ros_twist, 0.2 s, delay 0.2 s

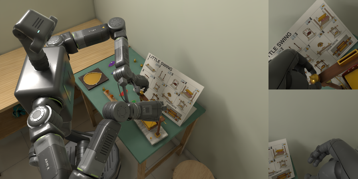R 442 -201 433, 29 50 -82, 95 -22 20, 22, tips 15 28 125, 24 65 126, 7 65 125, -10 40 66, -22 39 60. L 430 25 249, 0 -1 -100, -91 -42 1, 6, tips 16 -33 124, 16 -64 125, 7 -44 70, -10 -42 62, -22 -41 56. Base. Camera 297 -648 1110, 9 63 -77, 99 -13 0

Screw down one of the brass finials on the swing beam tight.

right_twist: {linear: {x: 0.000, y: 0.000, z: 0.000}, angular: {x: 0.00, y: 0.00, z: 0.00}}
right_gripper: {position: 0.022}
right_thumb: {thumb_x: 0.000, thumb_y: 0.000, thumb_z: 0.000}
right_index: {index_x: 0.000, index_y: 0.000, index_z: 0.000}
right_middle: {middle_x: 0.000, middle_y: 0.000, middle_z: 0.000}
right_ring: {ring_x: 0.000, ring_y: 0.000, ring_z: 0.000}
right_little: {little_x: 0.000, little_y: 0.000, little_z: 0.000}
left_twist: {linear: {x: 0.000, y: 0.000, z: 0.000}, angular: {x: 0.00, y: 0.00, z: 0.00}}
left_gripper: {position: 0.000}
left_thumb: {thumb_x: -0.010, thumb_y: -0.013, thumb_z: 0.000}
left_index: {index_x: 0.003, index_y: 0.005, index_z: 0.000}
left_middle: {middle_x: 0.000, middle_y: 0.000, middle_z: 0.000}
left_ring: {ring_x: 0.000, ring_y: 0.000, ring_z: 0.000}
left_little: {little_x: 0.000, little_y: 0.000, little_z: 0.000}
cmd_vel: {linear: {x: 0.000, y: 0.000}, angular: {z: 0.00}}
